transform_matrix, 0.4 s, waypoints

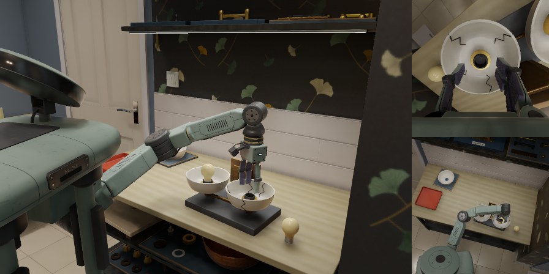R 507 -486 990, 0 0 -100, 79 61 0, 64. Base. Camera -504 -594 1455, 93 24 -29, 26 -97 1
matrix: -0.608 0.794 0.001 0.507 0.794 0.608 0.004 -0.486 0.003 0.003 -1.000 0.990; gripper: 0.064
base: 0.000 0.000 0.000

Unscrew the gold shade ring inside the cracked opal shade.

matrix: -0.159 0.987 0.004 0.507 0.987 0.159 0.002 -0.486 0.002 0.005 -1.000 0.951; gripper: 0.065
